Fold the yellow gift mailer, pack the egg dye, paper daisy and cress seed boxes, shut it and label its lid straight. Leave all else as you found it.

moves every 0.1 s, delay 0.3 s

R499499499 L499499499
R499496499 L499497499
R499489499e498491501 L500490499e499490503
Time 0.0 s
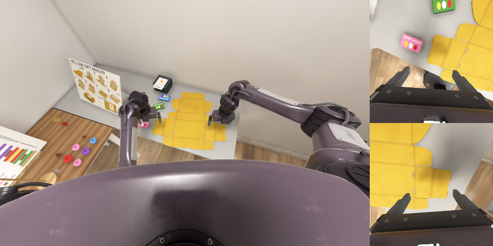C563 R551673334500600500600500507110e602581286 L447667335500600500600500507110e448622247

R500481499e498482501 L500481499e499481502
R500476499e498478501 L499476499e499477502
R499477498e498479502 L499477498e500478503
R499480499e498480502 L499480499e499479503
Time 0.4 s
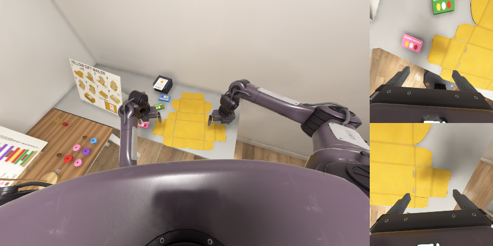C563 R551672334500600500600500507110e603582286 L447667335500600500600500507110e448624247

R499487499e497486502 L499488499e497484502
L499496499
hold
hold
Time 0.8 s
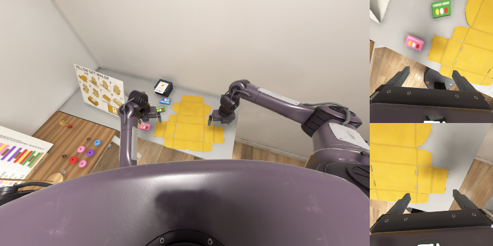C563 R551672334500600500600500507110e603582286 L447667335500600500600500507110e448623247

hold
hold
B502502497
B508509486
B518520471
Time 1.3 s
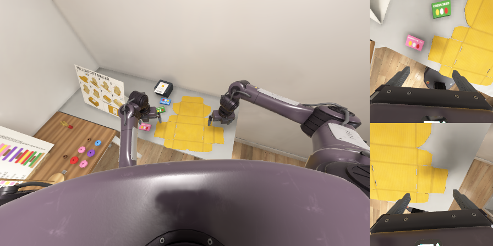C563 R551673334500600500600500507110e602581286 L447668335500600500600500507110e448622247

R497500501 B527531456
B535538446
B539542439
B540542438
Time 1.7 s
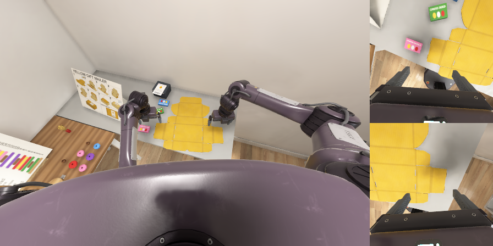C563 R550673335499600500600501507110e600581288 L446667336499600500600501507110e446622249

B538540440
B534535446
B526528457
B516518473
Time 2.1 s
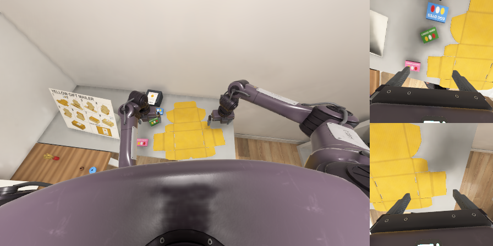C563 R551673334500600500600500507110e603581286 L447668335500600500600500507110e449622247

B507508488
hold
hold
hold
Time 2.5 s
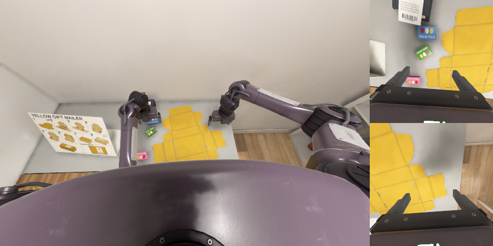C563 R552673333500600500600500507110e604581284 L448668334500600499600500507110e449622245

hold
hold
hold
hold
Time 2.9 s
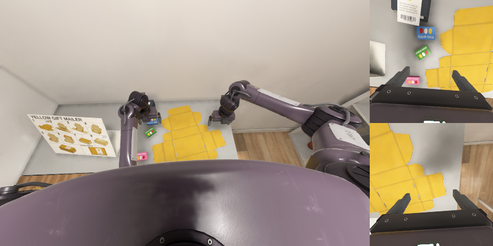C563 R551673334500600500600500507110e602581286 L447667335500600500600500507110e447622247

hold
hold
R499503501500493500460 L501503498500499500460
R498507503500486500460 L501508497500499500460
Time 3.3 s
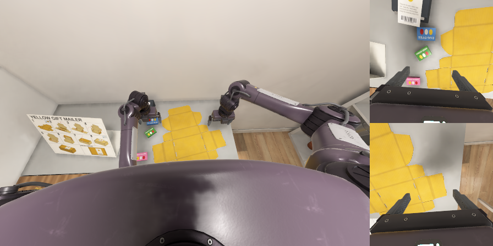C563 R551673334500600500600500507110e603581285 L447668334500600500600500507110e448622246

R497511505500479500460 L501512496500499500460
R497514506500474500500 L502514494500498500500
R497515506501472500500 L504517493500497500460
R497515506501472500460 L505520492500497500460
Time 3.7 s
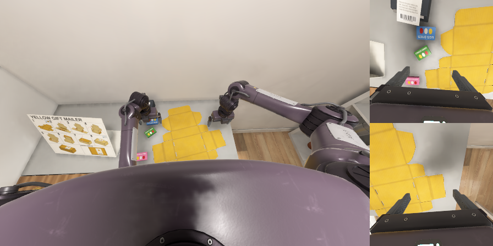C563 R551674335500600500599500517110e601582287 L447669334500600500600500508110e447623246

R497515506500472500460 L505521492501497500460
R496516506500471500460 L505522492501497499460
R497516506501471500460 L505522492500496499460
R497515507501471500460 L505522493500496500470
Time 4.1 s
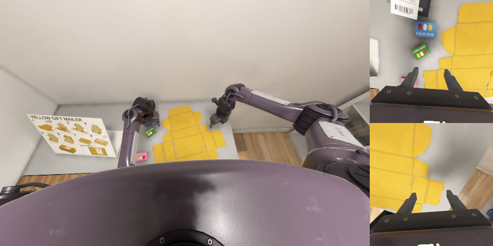C563 R550681338500600500584500555071e598583289 L449677332499600499599501511059e444623243

R497515507500471500466e484499511 L505522492500497500500
R497515507500471500500e483499512 L505522492500497500500
R497515506501471500500e483501510 L505521492501497500500
R497515506501471500500 L505519493501497500500
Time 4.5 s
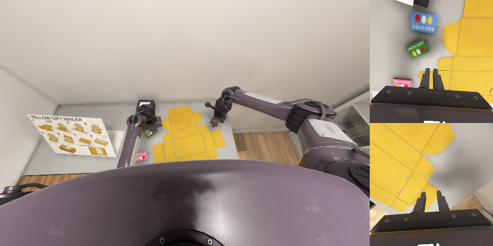C563 R549689341500600500552500585020e593584292 L452687329500600500599500517001e441624241

R497515506501472500500 L504516494500497500500
R497514506500474500500 L503513495
R498511505500479500500 L502510496500498499500
R498507503501485500500 L501507497
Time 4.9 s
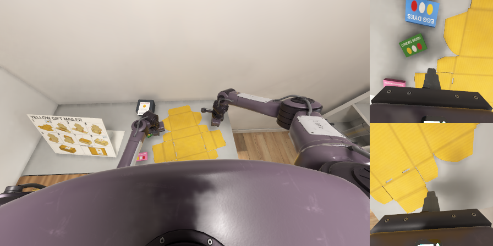C563 R548696344500600500510500599000e586584296 L454697326500600500598500521000e438624239

R499503500501492500500
hold
L500499499
hold
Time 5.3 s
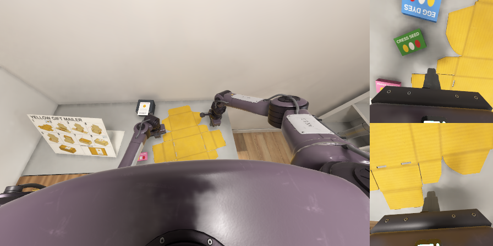C563 R547702347500600500478500598000e580585298 L455702324500600500597500524000e438624239

hold
hold
hold
R499498497 L500498498
hold
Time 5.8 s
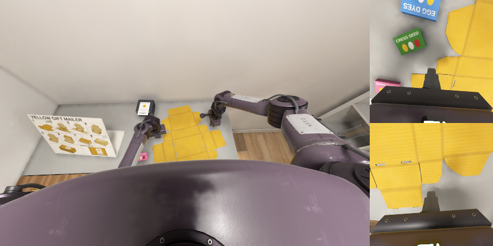C563 R547702347500600500476500597000e580585299 L455702324500600500597500524000e438624239

hold
hold
R499513500500499499500 L500514500
R498525500 L500526501501500501500
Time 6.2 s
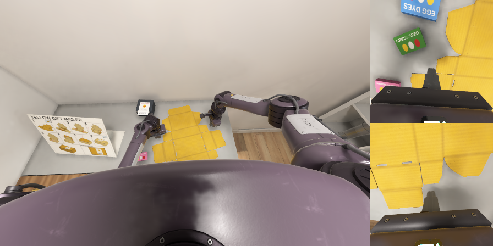C563 R546702346500600500476500597000e580585299 L456701324500600500597500524000e438624239

R497524499 L500524501
R498515500500500500500 L500516500
R498508499 L501509499
R498504497 L502505498
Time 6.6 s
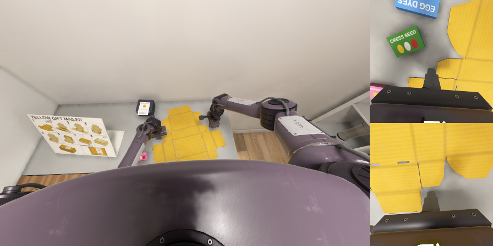C563 R546709347500600500475500597000e575588299 L456709324499600500597501524000e437623241

R495502497 L505503500
R491502496 L509503501
R489502495 L511503501500500499500
R490501496 L511502501
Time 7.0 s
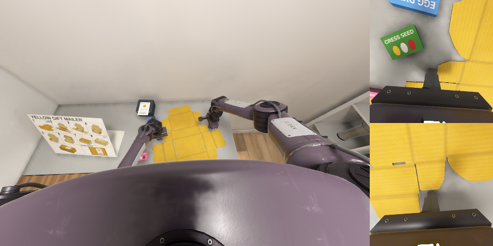C563 R546712348501600500476500597000e570591299 L456712325499600501597501524000e436623244

R493499497 L509500500
R493496497 L509497500
R492492497 L509493500
R491488497 L509488501
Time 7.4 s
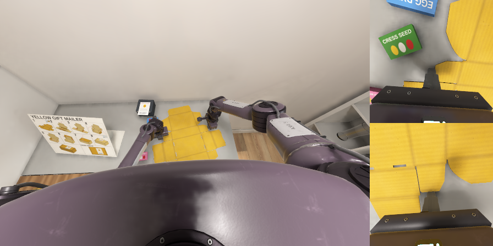C563 R544712347502600500476500597000e570592299 L457712326498600500597502525000e437623245

R488486496 L509485501
R487486495 L510485501
R496487497 L505488500
R497489498 L504490500
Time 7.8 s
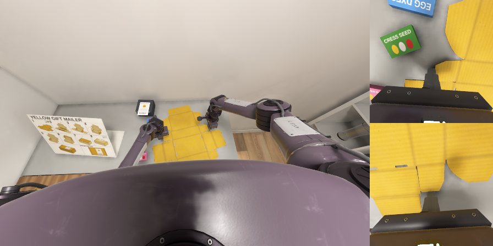C563 R543709346502600500476500597000e572590298 L459709325498600500597502524000e437623243

R504497500 L496498498
R511506502 L488506497
R511513501 L487513496
R508515501 L490515497
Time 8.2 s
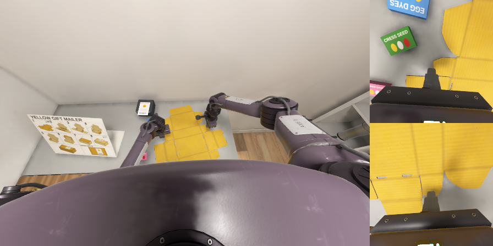C563 R541704346500600500475500597000e575588299 L461704326500600500597500524000e438623242

R505509500 L494510498
hold
R500499499
hold
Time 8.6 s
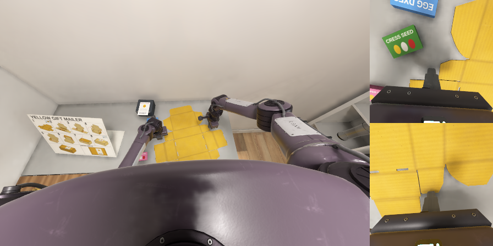C563 R545710347500600500475500597000e573590298 L456710325500600500597500524000e437623242

L500499499
R500498499 L500498499
R500494499 L500494499
R501490499 L500491499
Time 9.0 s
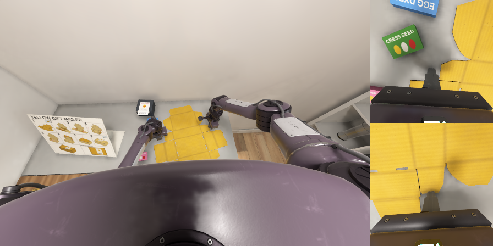C563 R545710347500600500475500597000e572591298 L456710325500600500597500524000e437623242

R507489499 L503490499
R513491500500501500500 L506491500
R510495500 L505495500
hold
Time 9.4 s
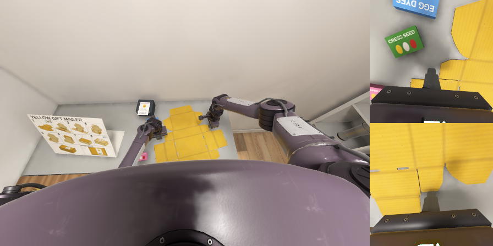C563 R546708347500600500475500597000e574589298 L457708324500600500597500524000e437623241

hold
hold
hold
R498503499 L501504498500501499500
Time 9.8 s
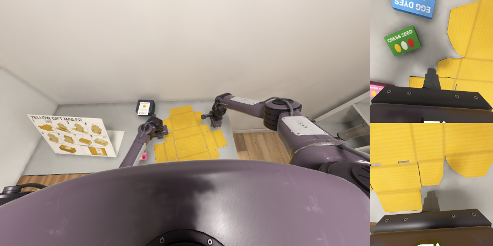C563 R549706347500600500476500597000e577588298 L458706325499600500597500524000e437623241

R497508499501500501500 L501509498
R498511498 L501512500
R499511498500500500500 L501512500
R498509498 L502509499
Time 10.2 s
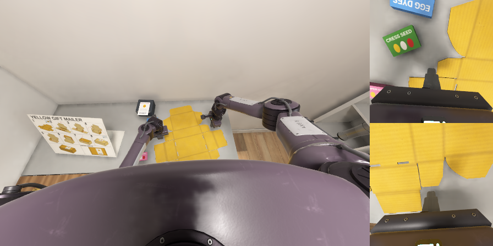C563 R548707347500600500476500597000e577588298 L458708325500600500597500524000e437623241

R497505498 L502505499
R495502497 L505502501500500500500
R492501497 L508502502
R491501497 L510502502
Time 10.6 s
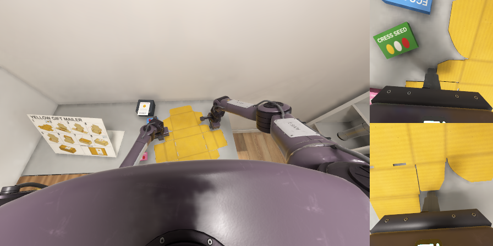C563 R548712347500600500476500597000e573591297 L459712325500600500597500524000e438623243

R493500497 L509501501
R492498497 L509499501
R492495497 L509496501
R491491497 L510492501
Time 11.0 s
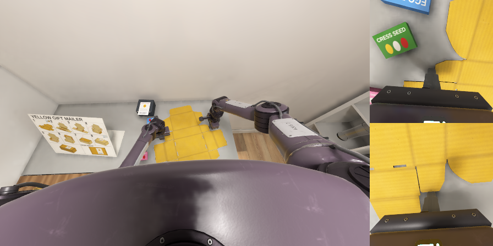C563 R547712348501600501477500597000e572592298 L460712326499600499597501524000e439623246

R490488496e504492504 L510488501
R487486496e504492505 L510486501
R486486496 L510485501
R485488496 L511487502
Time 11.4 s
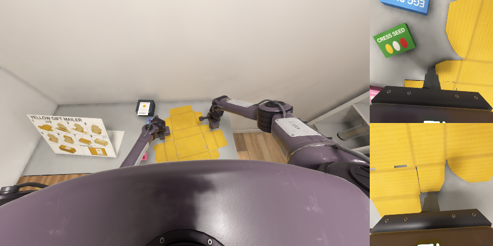C563 R547710347502600501477500597000e573591297 L460710325498600499597502524000e438623244

R487491496 L510490502
R495499498 L502498500
R505507500 L494507498
R509513501 L490514496
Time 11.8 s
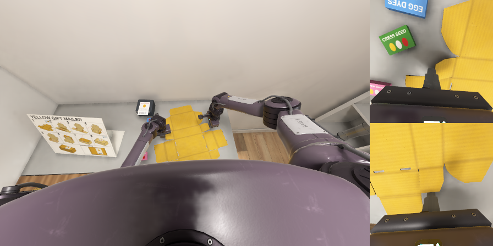C563 R545704347501600501477500597000e577587299 L462704326499600499597502524000e439623244

R509514501 L491515496
R505509499 L494509497
R501502499
hold
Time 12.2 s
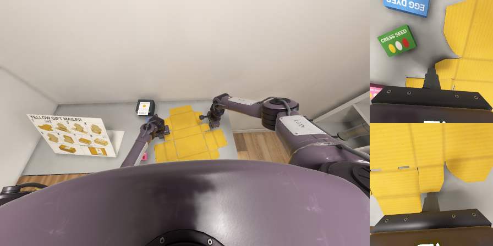C563 R547708347500600500476500597000e576588298 L460708325500600499597500523000e438623242

L500500499
L500500499
hold
R500502499 L501502499
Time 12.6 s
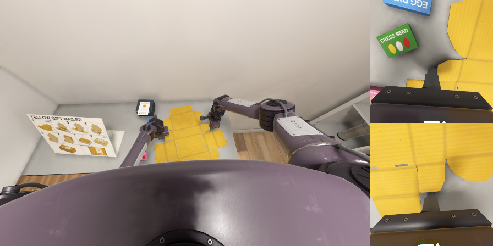C563 R548710347499600500476500597000e575589298 L459710325500600500597500523000e438623243

R499504499500499499500 L502505500500499500500
R496503498 L505504501
R492500497500500501500 L508500501
R493495497499501505500 L506495501502500495500e502499501
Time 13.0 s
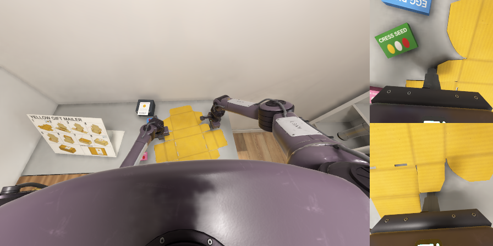C563 R548711347500600500476500597000e574590298 L460711325500600500597500524000e438623243

R493491497498500510500 L507491501503500490500
R492489496497499513500 L507489501504500486500
R491488496496500515500 L508487501504500485500
R489486496496500514500 L510486501503500487500
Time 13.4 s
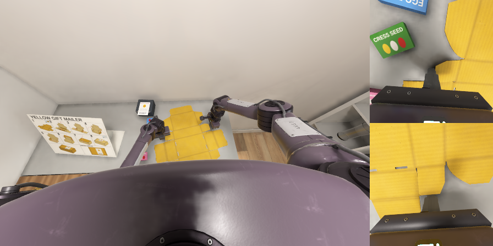C563 R546710347496600499476500597000e574590298 L461711325505600501597495524000e439623244

R488485496497500510500 L511486502503500490500
R486485496499500505500 L513486503502500494500
R483486495 L516487503
R480489494501500498500 L519489503500500502500
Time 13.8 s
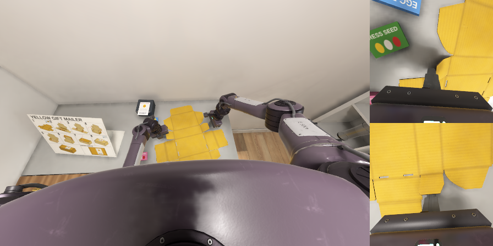C563 R543705346476597494476500597000e579589297 L465705326524597506594476524000e444624239

R476492493501500497500 L522493504499500504500
R474497492501500497500 L524498506499500503500
R474502492501500497500 L525503506499500502500
R475508492 L525508506
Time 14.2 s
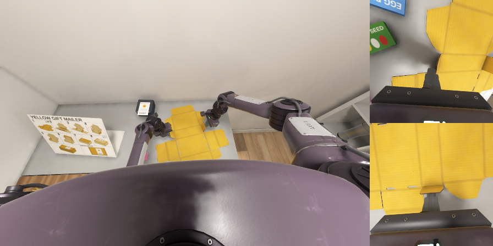C563 R535700344476597494476500597000e582587297 L472700328525597506594474524000e448624239

R478512493 L522511505
R483515494 L515514503
R489515496 L509515501
R495513498 L504515500
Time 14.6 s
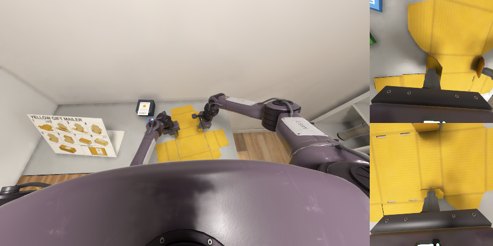C563 R524702341479598495476500597000e577589298 L484703331522597505594477524000e449623245

R498511499 L501512499
R500506499
R501499499 L499498499500500501500
R503489500500500498500 L497488498500500502500
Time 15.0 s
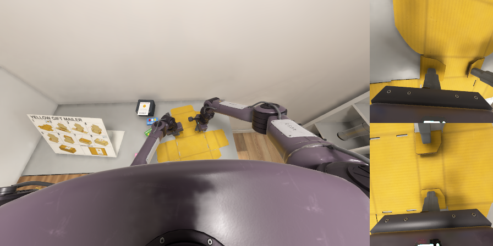C563 R520709340478597495476500597000e570593297 L487709332522597505594477524000e450621249

R506477501501500496500 L494477497499500504500
R511471502502500495500e518482507 L488472496499500505500
R517471500502500494500 L483472492499500506500
R526473493501500494500 L479473481498500506500
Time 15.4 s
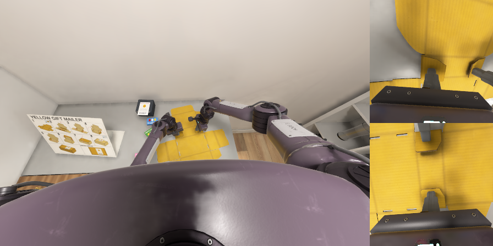C563 R521706340480598495476500597000e570593297 L487706332520598505595479524000e450622248

R534477483501500494500 L478477469498500506500
R537485472501500494500 L481486458499500506500
R535493464501500495500 L485494452499500505500
R533499461501500495500 L487499450498500504500
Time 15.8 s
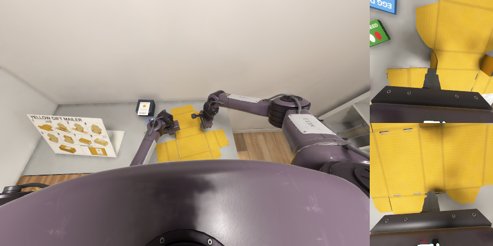C563 R530694339489599498476500597000e581585298 L479694326511599503596488525000e447623241

R532502462501500496500 L488502450498501504500
R530506462501500497500 L490506451499500504500
R528510460500500497500 L493511452499500503500
R524515461e517498483 L496516454
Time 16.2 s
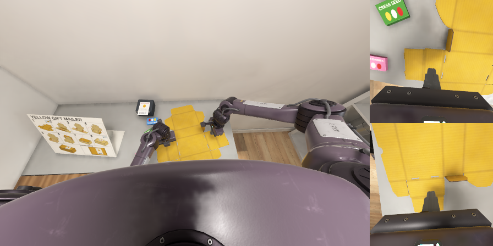C563 R545692324497600500476500597000e597581291 L472692306504600501597496524000e440624224

R520519464e513499485 L499519458
R515517471 L500517466
R510512479 L500513477e484494496
R504506489 L499507488
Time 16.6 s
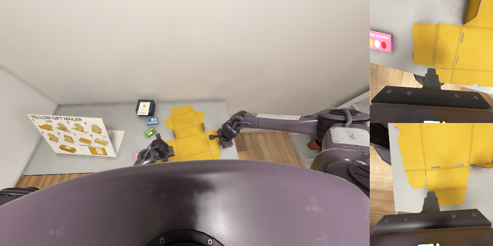C563 R557697308500600500476500597000e607579282 L470697286500600500597500524000e428620211

R501501497
hold
hold
R504508500 L505508499
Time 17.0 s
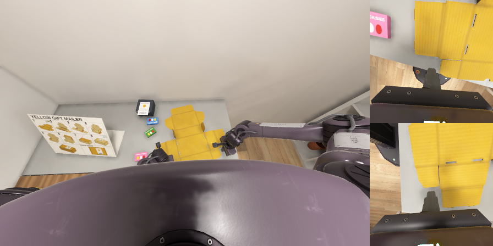C563 R561702301500600500476500597000e610580278 L470702278500600500597500524000e421618208

R509516501501499499500 L510517500500500501500
R506519500 L508519501
R500517500 L504516501
R497513499 L502514500
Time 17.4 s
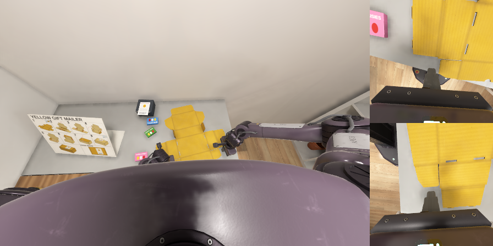C563 R562705301500600500476500597000e610580278 L472705278500600500597500524000e421618209

R497509499 L501510500
R497505498 L501505499
R497503498 L502503499
R494503497 L505503500
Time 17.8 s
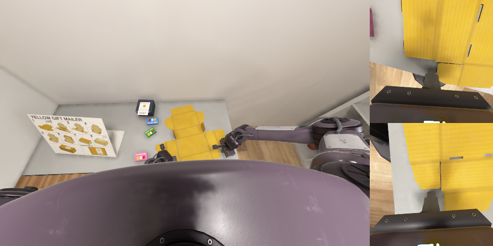C563 R563712301501600500475500597000e607584278 L474712278499600500597501524000e422620213

R491503496 L508503501
R489502496 L510503501
R488502496499500502500 L512502502501500498500
R491499497 L510499501
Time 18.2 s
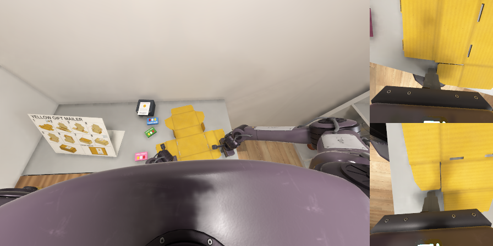C563 R563712302502600501475499597000e607585279 L474712279498600499597502524000e423620215

R492496497 L509496501
R491492497 L510492501
R489488496 L509488501
R487486495 L510486501
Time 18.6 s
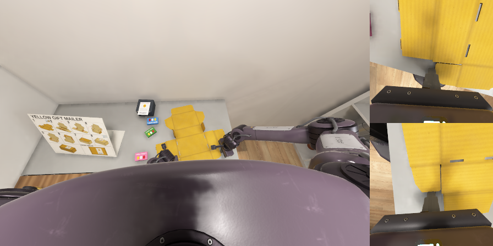C563 R562712301502600500476500597000e606585279 L475712279498600499597502525000e423620216

R486486495 L510486502
R486488496 L511486502
R487491496 L511489502
R495499498 L504497500
